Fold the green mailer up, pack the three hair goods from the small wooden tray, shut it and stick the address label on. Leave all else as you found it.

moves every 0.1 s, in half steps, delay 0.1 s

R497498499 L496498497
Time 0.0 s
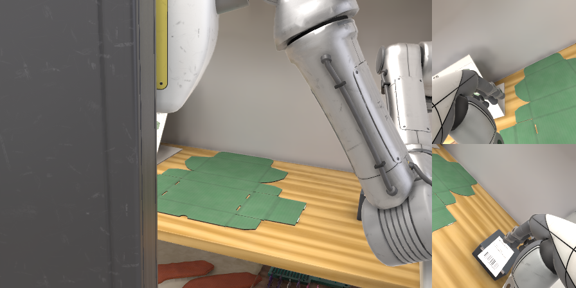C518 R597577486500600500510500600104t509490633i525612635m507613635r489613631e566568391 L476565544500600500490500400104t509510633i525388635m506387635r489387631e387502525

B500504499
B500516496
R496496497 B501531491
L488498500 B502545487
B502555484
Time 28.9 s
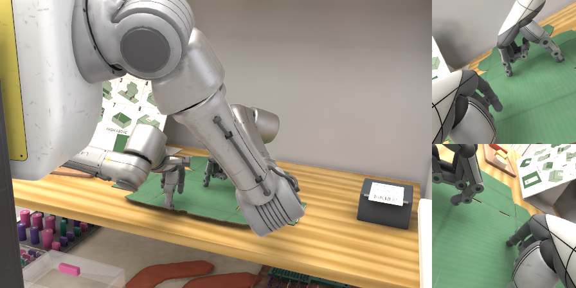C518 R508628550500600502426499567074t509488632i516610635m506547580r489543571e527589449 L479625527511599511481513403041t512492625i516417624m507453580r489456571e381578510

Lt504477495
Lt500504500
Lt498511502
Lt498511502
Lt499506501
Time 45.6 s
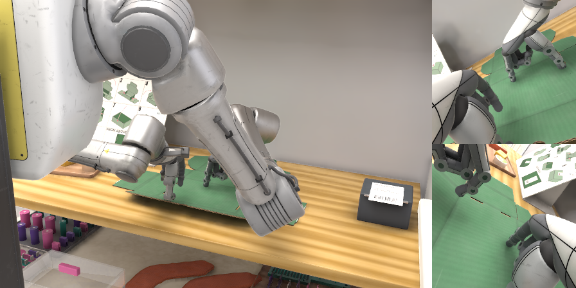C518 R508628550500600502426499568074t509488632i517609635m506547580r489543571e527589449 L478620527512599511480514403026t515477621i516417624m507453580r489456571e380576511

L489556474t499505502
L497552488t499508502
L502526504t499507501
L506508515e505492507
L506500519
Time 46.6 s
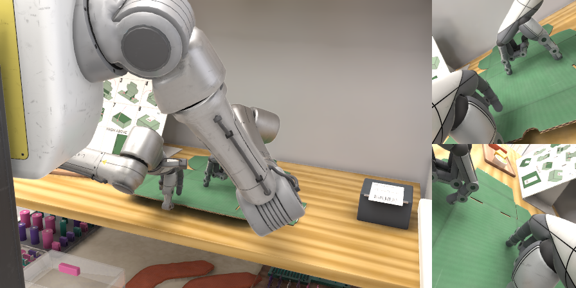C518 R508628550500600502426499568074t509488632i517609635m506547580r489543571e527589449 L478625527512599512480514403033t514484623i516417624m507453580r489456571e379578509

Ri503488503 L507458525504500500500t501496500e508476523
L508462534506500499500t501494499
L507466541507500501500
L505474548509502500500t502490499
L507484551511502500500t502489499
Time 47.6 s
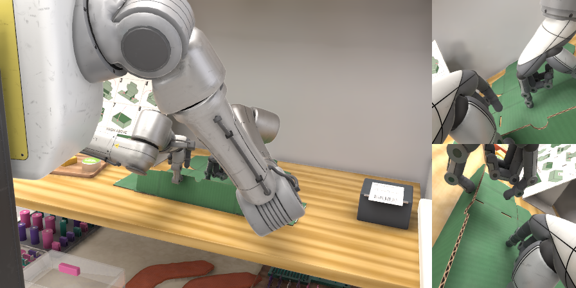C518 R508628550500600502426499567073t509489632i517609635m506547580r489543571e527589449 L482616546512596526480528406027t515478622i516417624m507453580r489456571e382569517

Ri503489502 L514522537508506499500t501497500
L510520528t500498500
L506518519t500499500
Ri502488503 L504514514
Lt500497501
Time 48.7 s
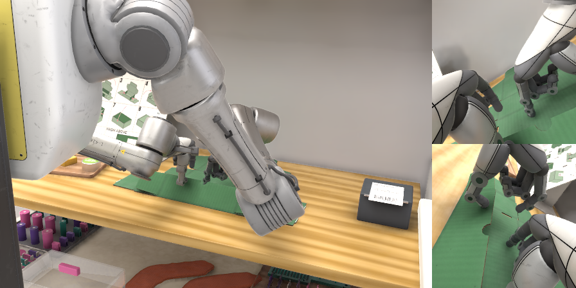C518 R508628550500600502426499567073t509489632i516609635m506547580r489543571e527589449 L485619553513595529477532408030t514481621i516417624m507453580r489456571e385568517

hold
Ri504489502 Lt500496503
Ri504489503
Lt500497503
hold
hold
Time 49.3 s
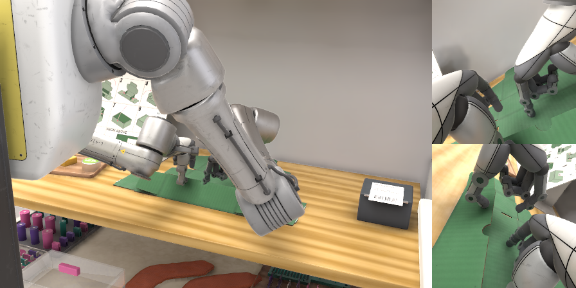C518 R508628550500600502426499567073t509489632i516609635m506547580r489543571e527589449 L485619553513595529477532408030t515481623i516417624m507453580r489456571e385568517

hold
hold
Lt500498502
hold
hold
hold
hold
hold
hold
Lt500499502
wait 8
L498512501502500499500
L494498485498508501500
L487486471496514502500t500500501
L485474461494518502500e467486519
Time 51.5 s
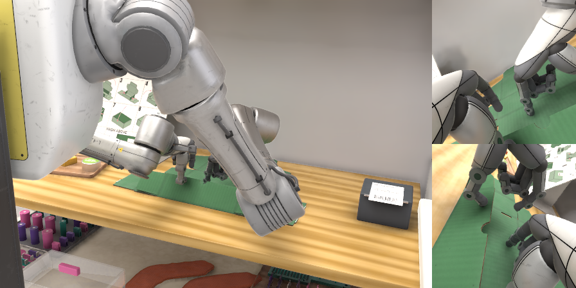C518 R508628550500600502426499567073t509489632i517609635m506547580r489543571e527589449 L484618551514595527474530408029t515480624i516417624m507453580r489456571e383568517

L484470457494520502500
L486472458493520503500t500501500
L486476458493520503500t500501499
L487478460493520505500
L489482464493518505500t500500499e480482515
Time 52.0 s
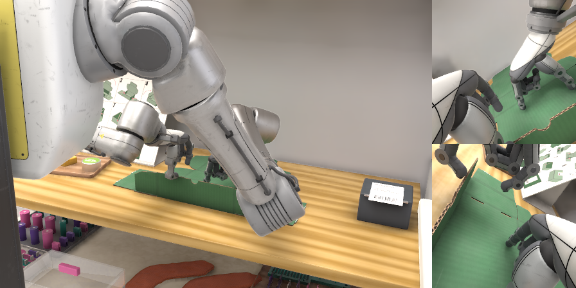C518 R508628550500600502426499567073t509489632i517609635m506547580r489543571e527589449 L480611540516597520458525413031t514482623i516417624m507453580r489456571e375565522

L493490479
hold
hold
hold
Ri503489502
Ri502489502
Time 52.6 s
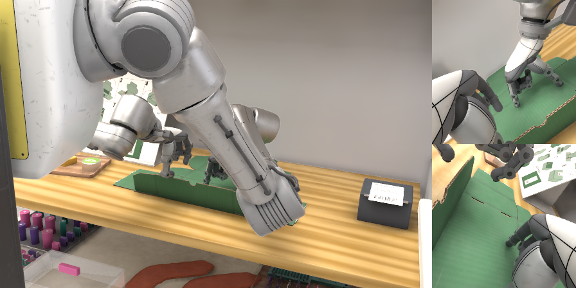C518 R508628550500600502426499567073t509489632i517609635m506547580r489543571e527589449 L479609536515597516452522415030t514482623i516417624m507453580r489456571e372563523

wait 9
L500500500
hold
hold
hold
hold
hold
hold
R492506486502508499500 L470500496498502501500
R486486478506516493500 L439500489497502503500
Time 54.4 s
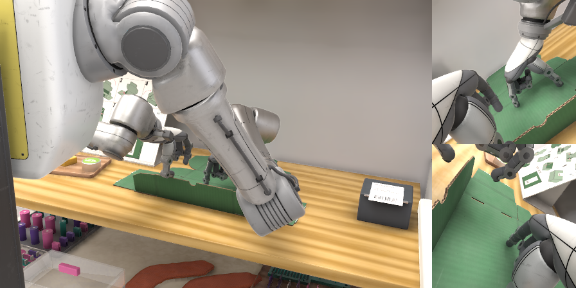C518 R508628550500600502426499567073t509489632i517610635m506547580r489543571e527589449 L479609536515597516452522415030t514481623i516417624m507453580r489456571e372563523

R477482473510524487500 L422500486498502505500e431494508
R472484471511530484500t500499501 L420498482498502505500e433490507
R470492472513532484500t499497500i498509498 L420498482498504505500e432488503
R473496473514532483500i498513497 L421498484496504506500e430490500
R474498474514532481500 L422500486496502506500e432488499
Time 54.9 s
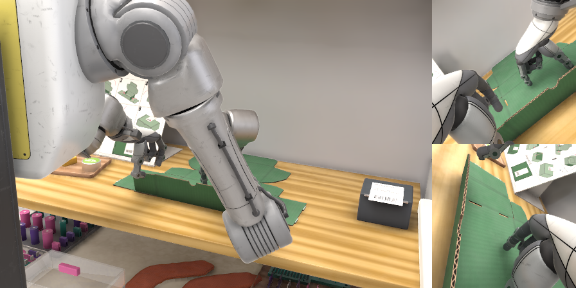C518 R503625544513599509444499583068t509491633i518603636m506547580r489543571e520596438 L460609533512598514449518416030t514482623i516417624m507453580r489456571e356562525

R474502476512532482500t500499500i499506499 L425506487496502506500e435490496
R483510486506520489500 L437522490498502505500e445498489
R492518492502508495500 L453542492e458508483
R501524497 L475562498499500503500e479520481
R501524497 L496570506e494526481
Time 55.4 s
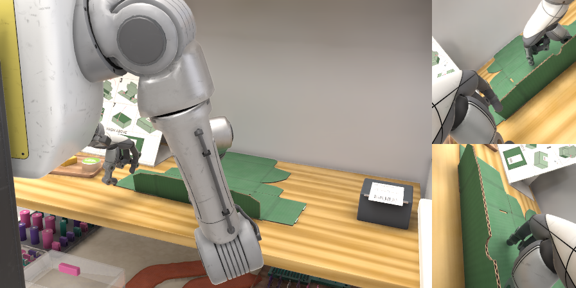C518 R500627541525596512460498592074t509490633i516612634m506547580r489543571e508603430 L444615530508599512447514416030t514482623i516417624m507453580r489456571e341561522

R499524498 L512552528e510514493
R499528498 L519528549e516498506
R501528497 L524510560e520488515
Ri502500500 L527502562e521484517
R503528497t501503501 L535496557497500497500e527484517
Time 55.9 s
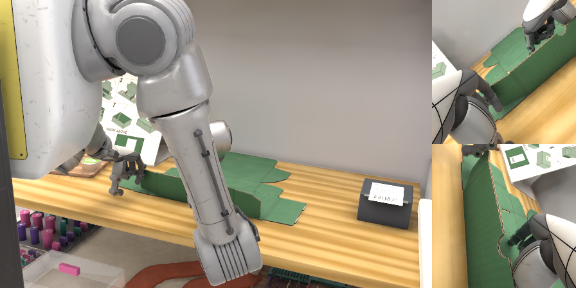C518 R499628541526596514459498591076t508488632i514612634m506547580r489543571e508603430 L447624540508599511447514416030t514482623i516417624m507453580r489456571e343563521

Ri503500500 L546492546493502494500e533486516
Rt501504502i504500501 L557488532488502492500e537488515
Rt501505502 L563484519484502489500e540490513
Ri505499501 L568478497481502486500e542492510
Rt501506502 L566478482481502486500t500499499i500501499e540496507
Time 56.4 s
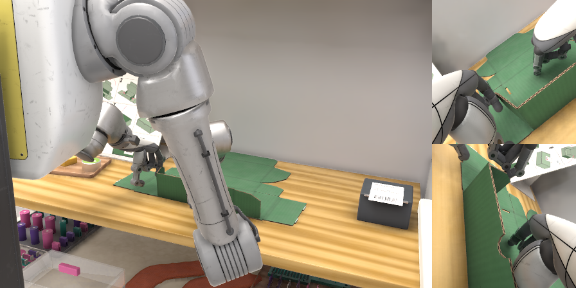C518 R499628541526596514459498591076t508488632i514613634m506547580r489543571e508603430 L461622548514599502447509416030t514482623i516417624m507453580r489456571e351560525

L555484476487502490500t500498500i500502500
Rt501507502i506499501 L539494479t500491499i501509498m500500498r500500498
Ri506498501 L526498480t501480496i503519494m500500496r500500497
Rt501508502i506497501 L519500483t503470490i505528487r500500497
Ri506495502 L514500487t502473490i504523489m500500497r500500497
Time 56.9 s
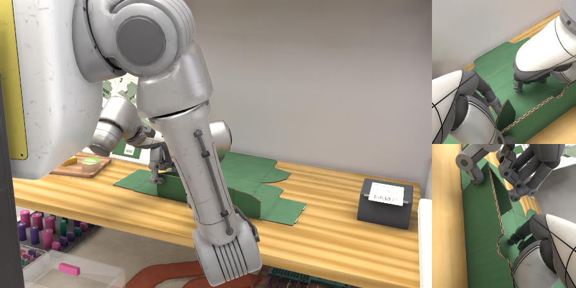C518 R500628541526596514460498592076t508488632i515613633m506547580r489543571e507603430 L472619543519598494447505416015t516473622i518430620m507453577r489456569e360560526

Rt501509503i505494503 L514498492t502473491i502516495m500500497r500500497
Ri506492503 L515496494t501479494i499502504m500500497r500500497
Rt501510503i506491503 L517498493500500500500t501485497i499496507m500500497r500499497
Rt501510503i506490503 Lt500492498i498493506m500500497r500499497
Rt501511503i506489503 L508498499502500499500t499496499i498493503m500500497r500499497
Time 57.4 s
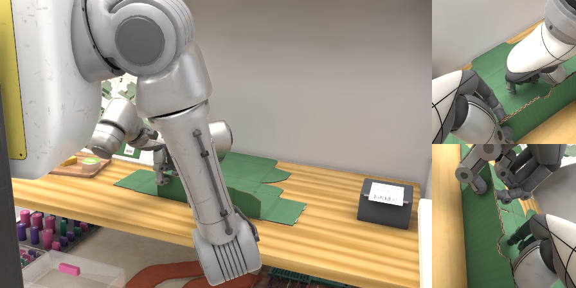C518 R500628541525596513460497592076t508487632i516613634m506547580r489543571e508603430 L474619540520598494447505415000t518463621i520441620m507453573r489456565e362562525

Ri506488503 L503494501513500494500t499499500i499494502m500500497r500499497
Rt502512503i506487504 L500486500523500488500t499500500i499498501
Ri506485504 L500478500526500484500i500502499m500500501r500500501e479524483
Rt502513504 L498470501523500483500i501504499e480514489
Rt502514504 L496456506512500493500t501498499i501503499
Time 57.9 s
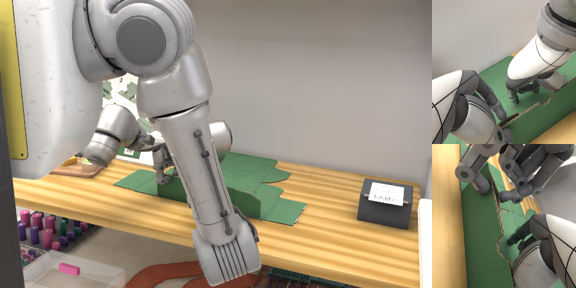C518 R500628541525596514461497592077t508487632i516613634m506547580r489543571e507603430 L475616540528596508448522417007t517467622i519435622m507453570r489455562e360566522

L494448511500500500500i500501500
Rt502515504 L496460511t501498499i500499500
Lt499504500i499493500m500500504r500501504
Rt502515504 L500498500t498509501i498489501m500500502r500501506
Rt502516504 Lt498512501i498486501m500500507r500501506
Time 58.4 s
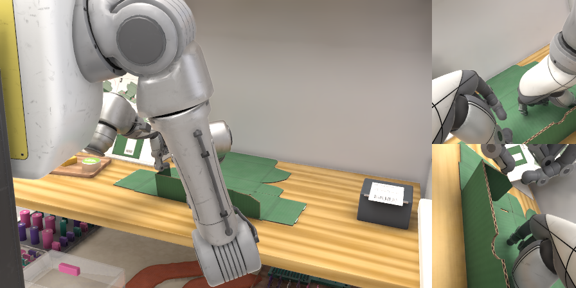C518 R500628541525596514460497592076t508488632i516613634m506547580r489543571e507603430 L474608541529595510448524418008t517467621i519434622m507453573r489456565e358563524

Lt498513501i498487501r500501504
Rt502517504 Lt499509501i499490501m500500505
Lr500500502
Lm500500501
Rt503518504 L501500508501506502500m500500501
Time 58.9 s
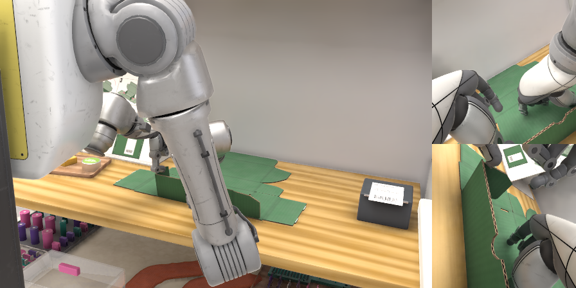C518 R500628541526596514461497592076t508488632i516613634m506547580r489543571e507603430 L473608541529595510448524418030t514481623i517417624m507453579r489457571e358563524

L503498527503518503500
Rt503519505 L504498544507530506500
L503498551508534508500e490440533
L504498550507536506500e495436533
Rt503520505i506485504 L504496550507536506500e498436531
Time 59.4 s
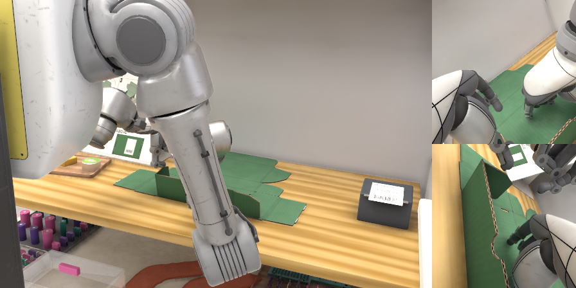C518 R500628541526596514460497592075t509488632i516613634m506547580r489543571e507603430 L474607550527596508432525431030t514482623i517417624m507453580r489456572e356555529

L504496550507536506500
L503496553507536506500
L503498557507536506500
L502504565507536506500
Rt503520504 L497512573507532506500
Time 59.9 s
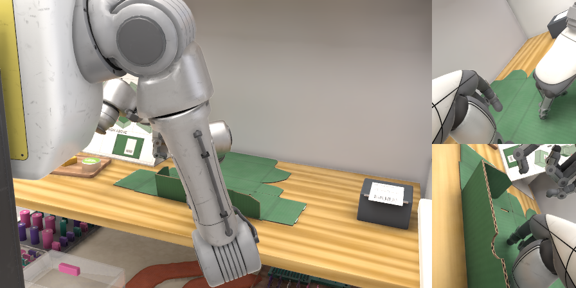C518 R500628541526596514461497592075t509489633i516613634m506547580r489543571e507603430 L475607563524597506412524458030t514482623i517417624m507453580r489456572e358538536

L489526585504524505500
L483538592503514503500
L481546591501506502500
L481556582
L486570567
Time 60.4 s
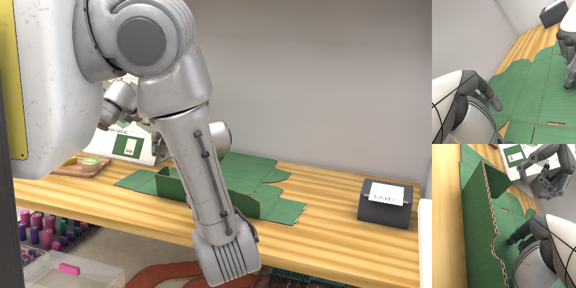C518 R500628541526596513461498592075t509489633i517613634m506547580r489543571e507603430 L471616585522597505406523473030t514482623i517417624m507453580r489456572e371528538

Ri505485504 L490572543
Rt503521504 L499552518502500499500
L505532502
L507520497
L509514496
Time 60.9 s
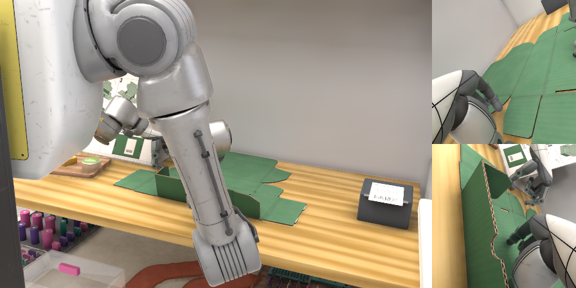C518 R500628541526596513461498592075t509489633i517613634m506547580r489543571e507603430 L470629593523597506406523474030t514482623i517417624m507453580r489456572e384539533

L514508492
Rt503521505 L518508490
L519506489
L516504491
L510500493
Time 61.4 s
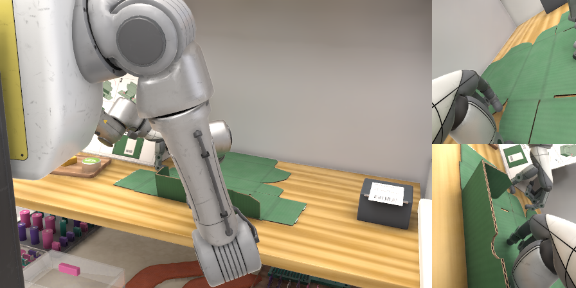C518 R500628541526596514460497592074t509490633i517613634m506547580r489543571e507603430 L473629592522597506406523474031t514482622i517417624m507453580r489456572e387540532

L508498492
L506494493
Rt503520504 L504492494t501496500
hold
Rt503519504 Lt501494499
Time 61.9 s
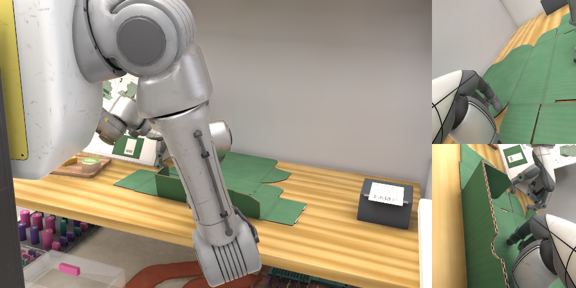C518 R500628541526596514460497592074t509490633i517613634m506547580r489543571e507603430 L474628591522597506406523474034t514485623i517417624m507453580r489456572e386539533

Lt501494499
Ri504485504 Lt501493499
hold
L505496496t502492499
L507486495
L508474494t502491498
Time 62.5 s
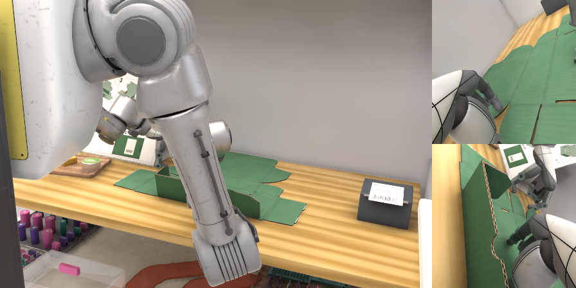C518 R500628541526596514460498592074t509489633i516612634m506547580r489543571e507603430 L474627591522597506406523474033t514484623i517417624m507453580r489456572e386538533

L514466492
Rt503520504 L518464490t502490498
L523466488
L530468485
L537474484
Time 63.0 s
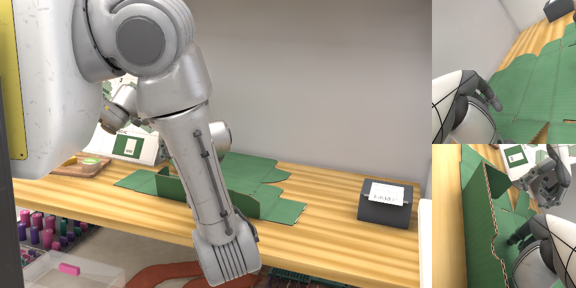C518 R500628541526596514460498592074t509489633i516613634m506547580r489543571e507603430 L477618590522597506406523474028t515480621i517417624m507453580r489456572e384531535

L540482481
Ri505485504 L541494480t501495501
L543506479t500498502
L542510482t500501502
L542514482t500502501
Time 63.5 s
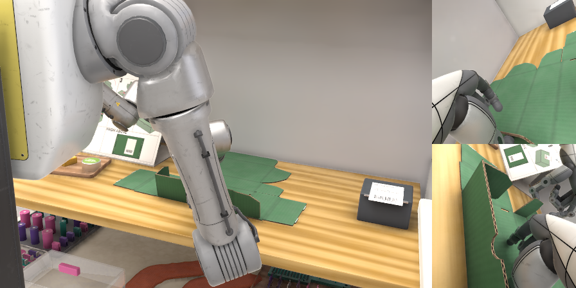C518 R500628541526596513460498592074t509489633i516613634m506547580r489543571e507603430 L487616585522597506406523474024t515476622i517417624m507453580r489456572e389529535

L539516485t500503500
Rt503519504 L539518483t500503500
Rt503518504 L537522484t500503500
L537526484
L531528486t500502500
